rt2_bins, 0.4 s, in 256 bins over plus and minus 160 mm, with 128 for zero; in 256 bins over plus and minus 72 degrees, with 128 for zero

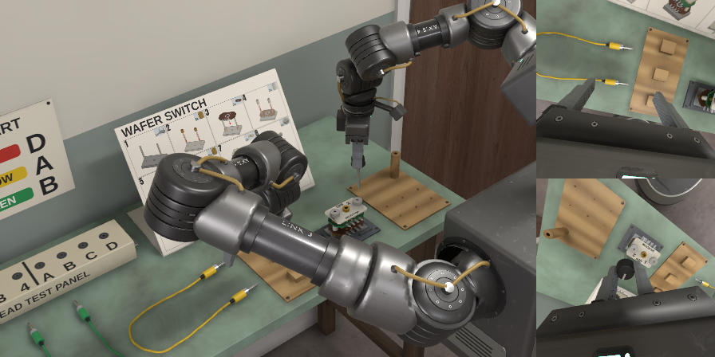R 564 -43 180, 0 -1 -100, -71 71 -1, 28. L 520 272 130, 41 2 -91, 3 -100 0, 100. Base. Camera -419 842 1120, 67 -44 -60, -58 -81 -6

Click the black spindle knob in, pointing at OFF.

0 118 155 122 128 128 115 255 128 128 128 128 128 128 23 128 128 128
